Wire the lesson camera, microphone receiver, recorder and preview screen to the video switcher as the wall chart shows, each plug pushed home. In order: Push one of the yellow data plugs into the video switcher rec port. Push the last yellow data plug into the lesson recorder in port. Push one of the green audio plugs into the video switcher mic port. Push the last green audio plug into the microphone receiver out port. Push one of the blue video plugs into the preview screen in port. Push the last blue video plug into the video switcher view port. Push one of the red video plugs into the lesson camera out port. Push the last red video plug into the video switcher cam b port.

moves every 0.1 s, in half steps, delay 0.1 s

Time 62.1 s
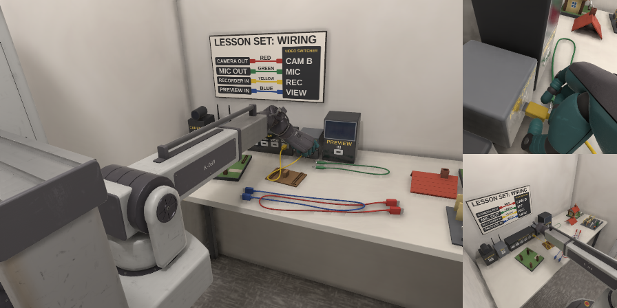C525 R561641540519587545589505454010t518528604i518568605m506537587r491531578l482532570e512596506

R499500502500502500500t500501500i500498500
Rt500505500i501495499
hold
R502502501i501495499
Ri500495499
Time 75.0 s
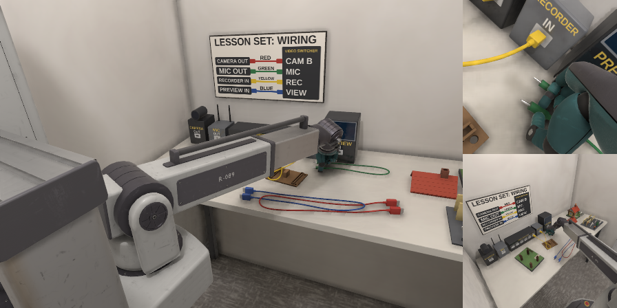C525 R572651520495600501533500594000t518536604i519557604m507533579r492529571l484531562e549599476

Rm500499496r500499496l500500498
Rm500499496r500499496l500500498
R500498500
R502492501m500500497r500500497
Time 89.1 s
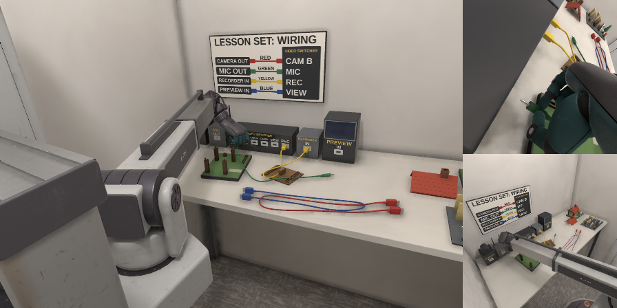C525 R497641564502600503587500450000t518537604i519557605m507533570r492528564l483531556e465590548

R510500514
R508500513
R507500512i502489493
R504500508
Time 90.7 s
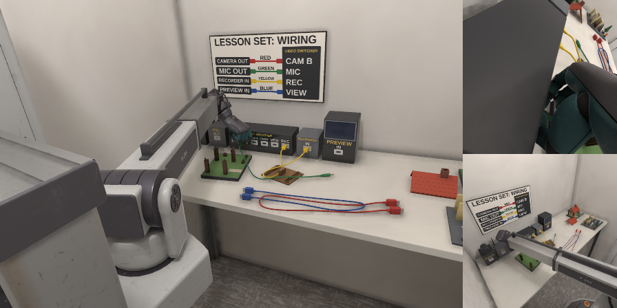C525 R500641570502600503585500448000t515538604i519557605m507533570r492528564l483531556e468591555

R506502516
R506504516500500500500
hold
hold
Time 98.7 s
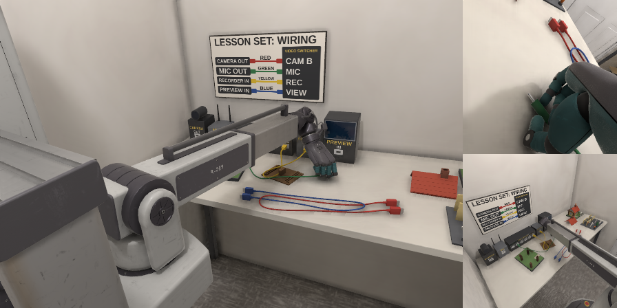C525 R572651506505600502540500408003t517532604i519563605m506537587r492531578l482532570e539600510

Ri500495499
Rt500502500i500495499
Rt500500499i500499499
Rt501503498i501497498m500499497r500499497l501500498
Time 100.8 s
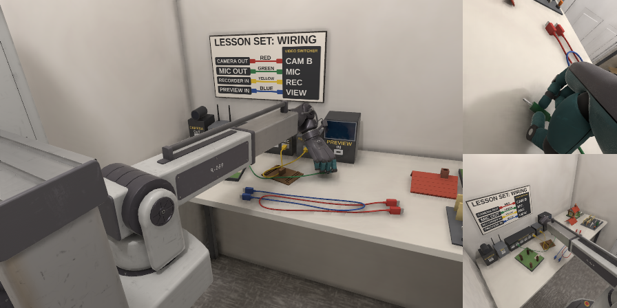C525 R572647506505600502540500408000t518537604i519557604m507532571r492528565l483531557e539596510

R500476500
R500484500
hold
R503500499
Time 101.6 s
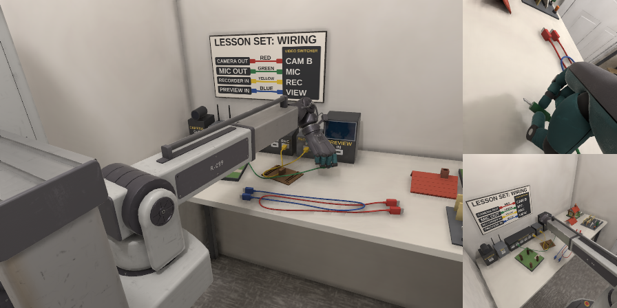C525 R572642506505600502540500408000t518537604i519557604m507533570r492529564l483531557e539592510

R487460505502498497500t501511493i502488493
R482444509502496494500
R476430510503494492500
R471422511503494492500
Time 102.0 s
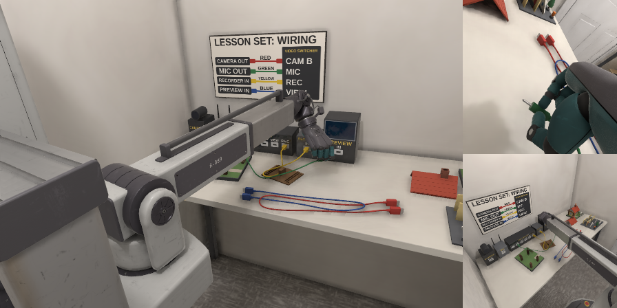C525 R569634507508600503542500409000t517537604i519556603m507533570r492529564l483531556e534585509

R464422514504492493500
R456428519504490493500
R447438522503486492500
R435446528503484492500
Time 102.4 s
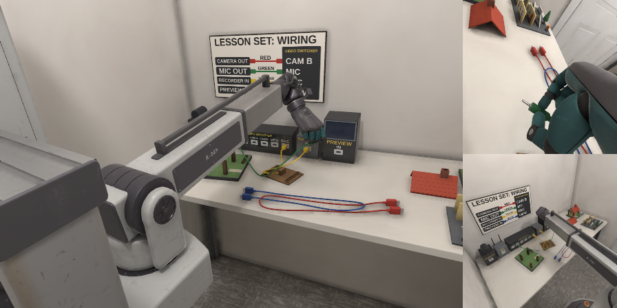C525 R561617510513599507547500412000t517537604i519556603m507533570r492529564l483531556e524571509

R425452532504482493500
R423456532503480495500i502490494
R422458534505480496500
R422460534505480496500
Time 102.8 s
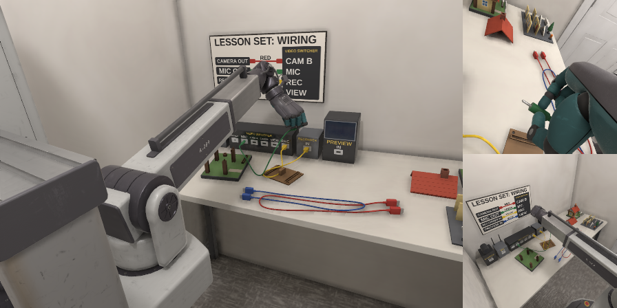C525 R545606517517598512559499419000t517537604i519556603m507533570r492529564l483531556e505563510

R429462530504482498500
R443468524502486497500
R459478518501490498500
R473486511503492499500
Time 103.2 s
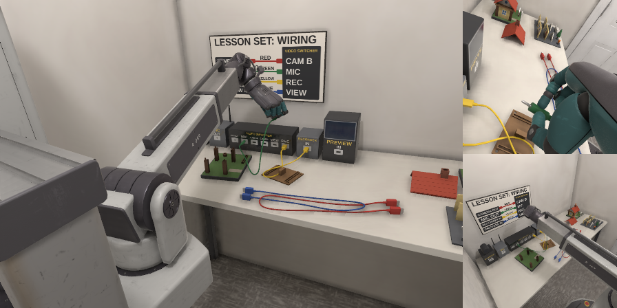C525 R530598524519597517569499427000t517537604i520556603m507533570r492529564l483531556e489556510

R489494505
R499498502
Rt502512491
hold
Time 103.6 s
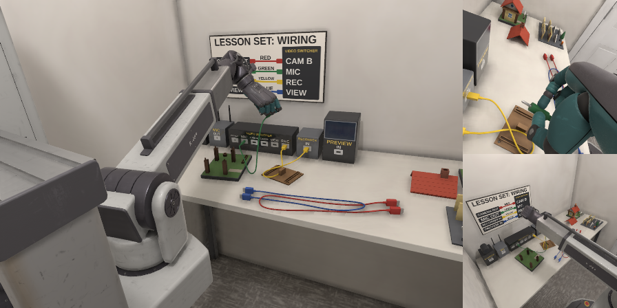C525 R526596525519596519571500430000t517537604i520556603m507533570r492529564l483531556e485555510

hold
B501501500
B506507500
B515518500
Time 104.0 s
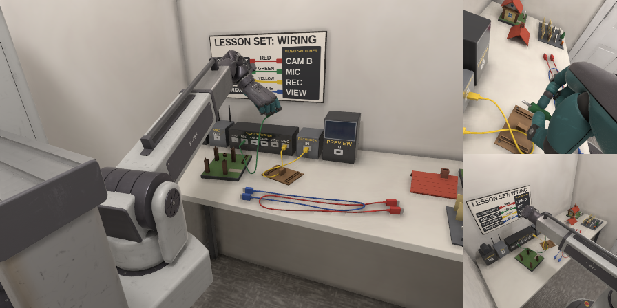C525 R526596525518596519571500430000t518537604i520556603m507533570r492529564l483531556e485555510

B522526500
B522525500
B514516500
hold
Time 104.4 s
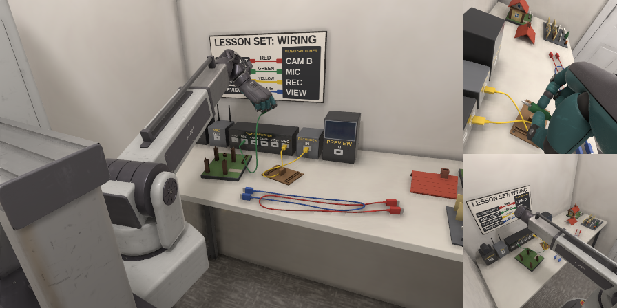C525 R522596538518597518571500430000t518537604i520556603m507533570r492529564l483531556e482555522

hold
Rt503512491i501491495
hold
hold
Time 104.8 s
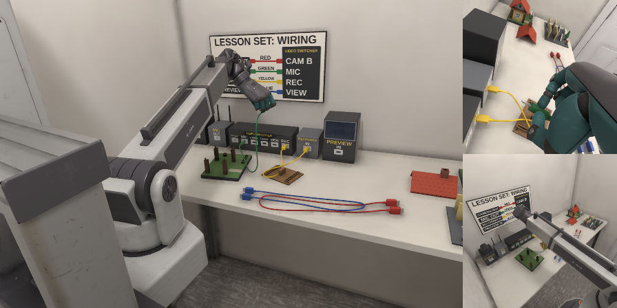C525 R522596538518596519571500430000t518537604i521556603m507533570r492529564l483531556e482555523

hold
Ri498490494
hold
hold
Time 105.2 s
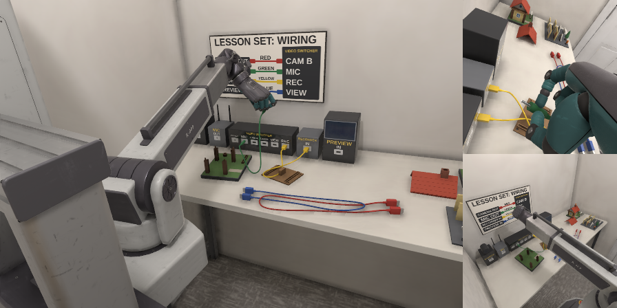C525 R522596539518597519571500430000t519537605i522556603m507533570r492529564l483531556e482555524

Ri502491495
hold
hold
hold
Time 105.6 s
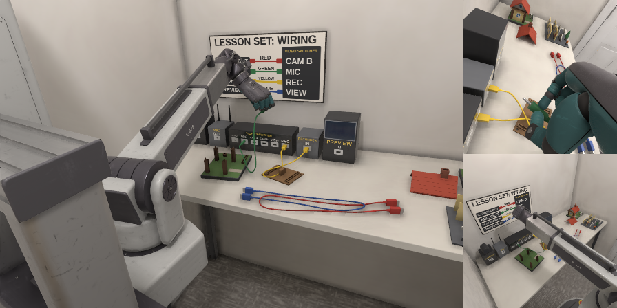C525 R522596539518597519571500430000t519537605i519556604m507533570r492529564l483531556e482555524

hold
hold
hold
hold
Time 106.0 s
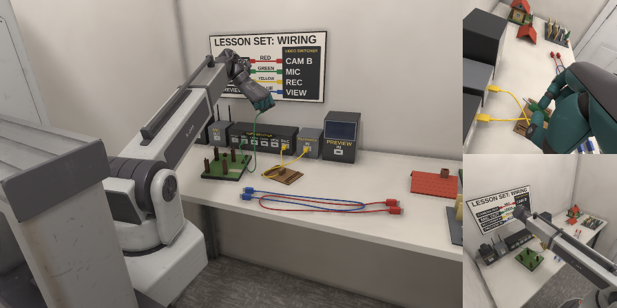C525 R522596539518597519571500430000t519537605i519556604m507533570r492529564l483531556e482555524

hold
R492502504500498500500
R479504513499496502500
R461508522499494502500
R447512529498492503500t501513489i502492496
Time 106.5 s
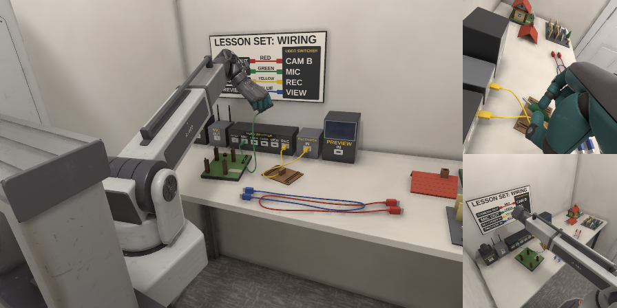C525 R520596540518597519572500431000t519537605i519556604m507533570r492529564l483531556e480555524

R429516537498488503500
R420518543496486502500
R418520543495486504500
R418520543497488505500i499491495
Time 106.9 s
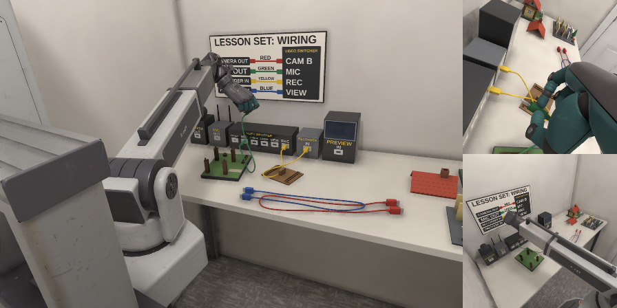C525 R505600548515597518578499437000t519537604i522556604m507533570r492529564l483531556e467558530

R420522543497488505500
R424526538497488505500
R430534532497490505500
R437542525498492503500
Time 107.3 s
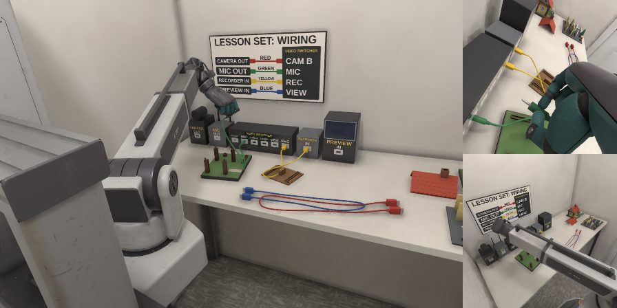C525 R487605557511598516583499444000t519537604i519557604m507533570r492529564l483531556e453561537

R443550520498492503500
R446558516495494504500
R448560513495496504500
R451558512497496505500
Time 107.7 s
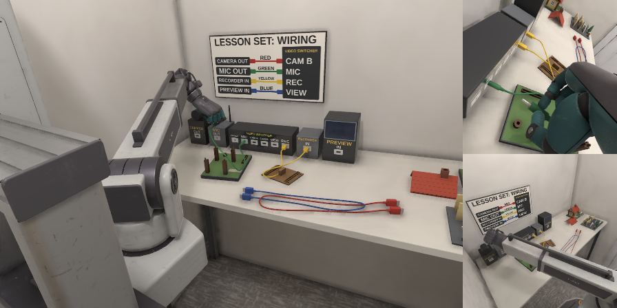C525 R473616562509599514586499449000t519537604i519557604m507533570r492529564l483531556e442570541

R456552511498496503500
R462544510496496502500
R473532508
R484520506499498502500
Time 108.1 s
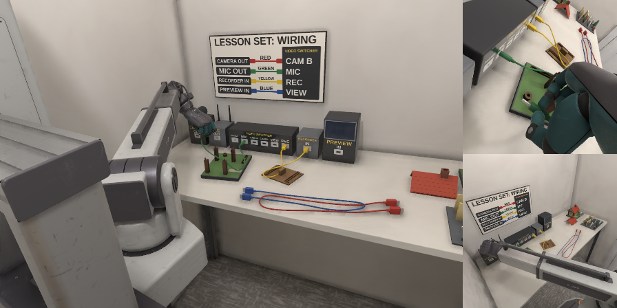C525 R462627564507599511587499451000t519537604i519557604m507533570r492529564l483531556e433580543

R494510501
hold
R503500499501500503500
hold
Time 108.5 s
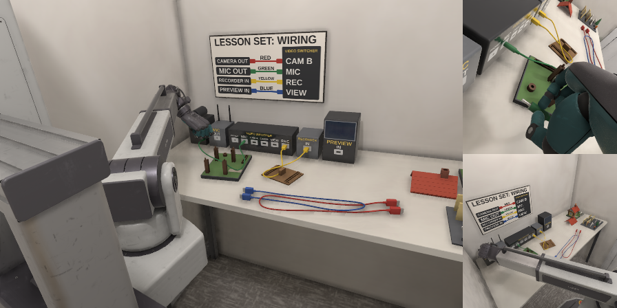C525 R460630565506599511588499452000t519537604i519557604m507533570r492529564l483531556e431582544

hold
R504504508
R509512518497500501500
R515522532497498501500
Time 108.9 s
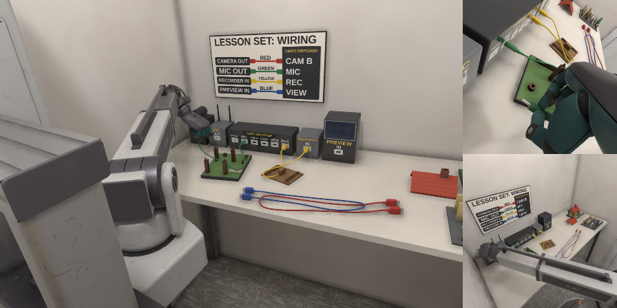C525 R460631565505599511588500452000t519537604i519557604m507533570r492529564l483531556e432582545

R521530541496498502500
R522532546496498502500
R520532545496498502500
R516526533
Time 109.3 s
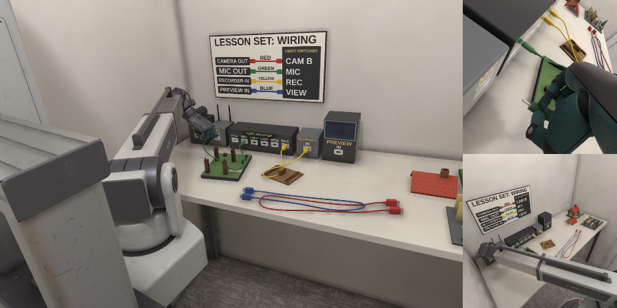C525 R464637573504600508588500453000t519537604i519557604m507533570r492529564l483531556e435587554

R512516522499500502500
R508506510
R505502503
hold
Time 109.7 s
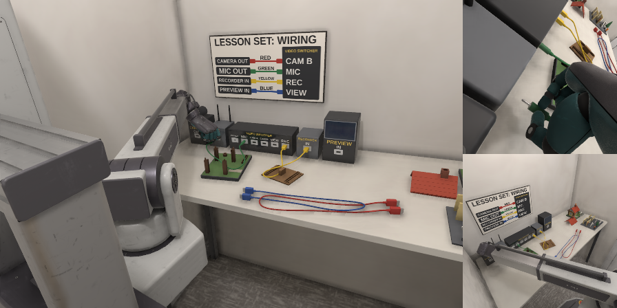C525 R466641579503600506588500453000t519537604i519557604m507533570r492529564l483531556e437591560

hold
R508502510504496498500
R513504521507496497500
R511504519504498498500
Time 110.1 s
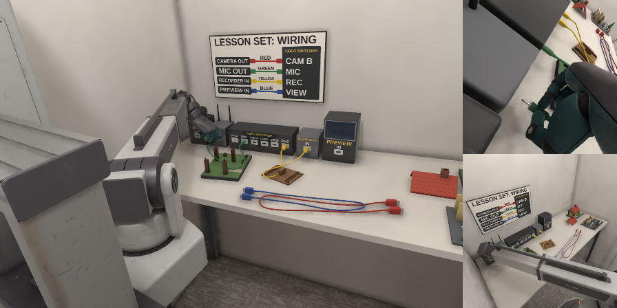C525 R467641580504600508589500455000t519537604i519557604m507533570r492529564l483531556e438591560

R509500516
R508500513
R507500512
R504500508
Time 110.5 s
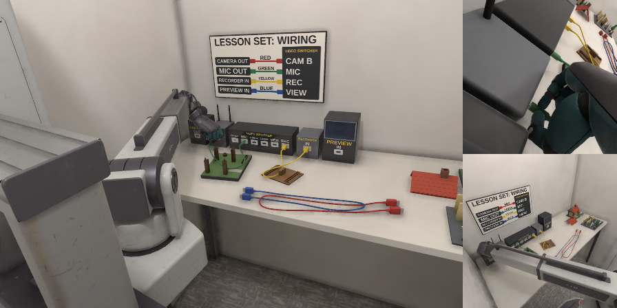C525 R468641584505600509589500455000t519537604i519557604m507533570r492529564l483531556e439592563

Rt500512490
R504500505
hold
hold
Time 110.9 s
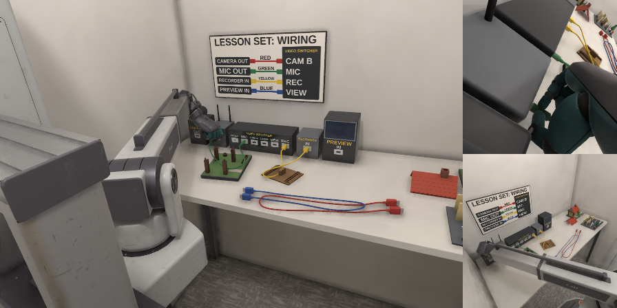C525 R469641584505599509589500455000t518538604i519557605m507533570r492529564l483531556e439592564

hold
hold
R491502482
R481502463
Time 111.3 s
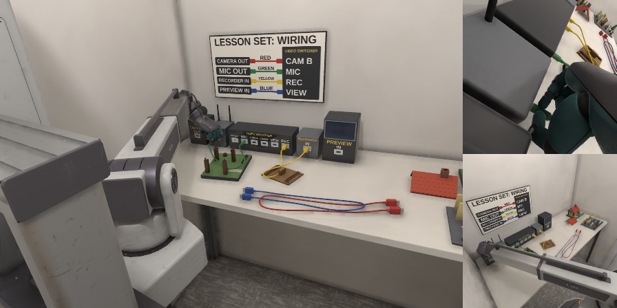C525 R469641584505599509589500455000t518538604i519557605m507533570r492529564l483531556e439591564

R487500469
hold
hold
hold
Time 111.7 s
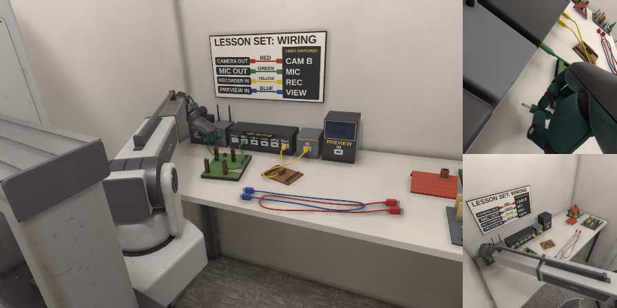C525 R466641579505599509589500455000t518538604i519558605m507533570r492529564l483531556e437592558

R504498505513502495500
R507498512526506486500
R507498514533508484500
R507500514530506484500
